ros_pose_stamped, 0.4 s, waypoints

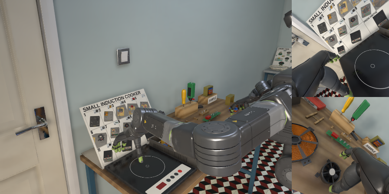R 360 -353 71, 0 0 -100, 100 -1 0, 93, tips 15 -7 124, 23 101 125, 6 101 125, -10 40 66, -21 39 59. L 452 470 134, 1 0 -100, -100 -1 -1, 96, tips 15 12 123, 21 -106 124, 4 -106 125, -13 -107 122, -28 -104 102. Base. Camera -135 940 627, 69 -65 -32, -69 -72 -2
right_pose: {position: {x: 0.3603, y: -0.3532, z: 0.0707}, orientation: {x: 0.711, y: 0.703, z: 0.001, w: 0.000}}
right_gripper: {position: 0.0931}
right_thumb: {thumb_x: 0.0151, thumb_y: -0.0071, thumb_z: 0.1237}
right_index: {index_x: 0.0232, index_y: 0.1008, index_z: 0.1250}
right_middle: {middle_x: 0.0060, middle_y: 0.1013, middle_z: 0.1251}
right_ring: {ring_x: -0.0099, ring_y: 0.0403, ring_z: 0.0660}
right_little: {little_x: -0.0213, little_y: 0.0394, little_z: 0.0592}
left_pose: {position: {x: 0.4522, y: 0.4698, z: 0.1345}, orientation: {x: -0.710, y: 0.704, z: -0.002, w: 0.002}}
left_gripper: {position: 0.0960}
left_thumb: {thumb_x: 0.0151, thumb_y: 0.0120, thumb_z: 0.1231}
left_index: {index_x: 0.0211, index_y: -0.1057, index_z: 0.1242}
left_middle: {middle_x: 0.0040, middle_y: -0.1062, middle_z: 0.1253}
left_ring: {ring_x: -0.0125, ring_y: -0.1069, ring_z: 0.1215}
left_little: {little_x: -0.0281, little_y: -0.1044, little_z: 0.1022}
base: {forward: 0.0000, left: 0.0000, turn_left: 0.000}

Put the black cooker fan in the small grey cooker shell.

right_pose: {position: {x: 0.3582, y: -0.3516, z: 0.0200}, orientation: {x: 0.712, y: 0.703, z: 0.001, w: 0.000}}
right_gripper: {position: 0.0944}
right_thumb: {thumb_x: 0.0150, thumb_y: -0.0071, thumb_z: 0.1237}
right_index: {index_x: 0.0233, index_y: 0.1009, index_z: 0.1250}
right_middle: {middle_x: 0.0060, middle_y: 0.1019, middle_z: 0.1252}
right_ring: {ring_x: -0.0099, ring_y: 0.0403, ring_z: 0.0658}
right_little: {little_x: -0.0207, little_y: 0.0394, little_z: 0.0588}
left_pose: {position: {x: 0.4521, y: 0.4698, z: 0.1346}, orientation: {x: -0.710, y: 0.704, z: -0.002, w: 0.002}}
